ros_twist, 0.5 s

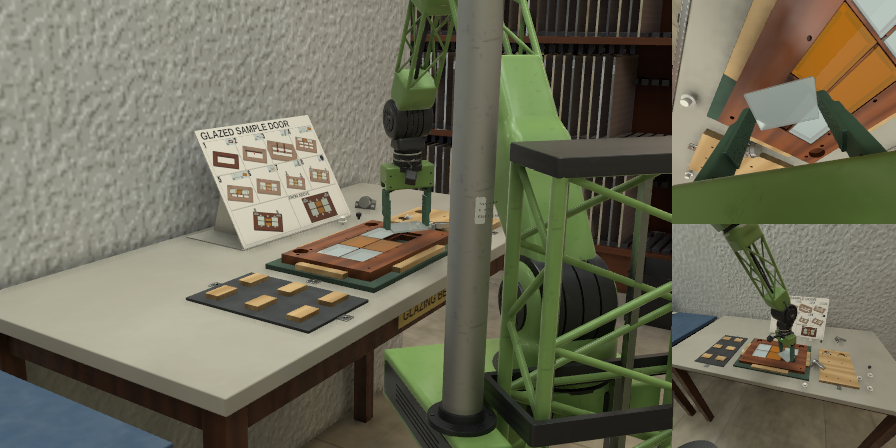R 723 2 57, 5 -3 -100, -3 100 -3, 82. Base. Camera -910 575 497, 94 -23 -25, -24 -97 0

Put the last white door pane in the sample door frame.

twist: {linear: {x: 0.019, y: 0.000, z: -0.014}, angular: {x: 0.02, y: 0.06, z: 0.65}}
gripper: {position: 0.076}
cmd_vel: {linear: {x: 0.000, y: 0.000}, angular: {z: 0.000}}
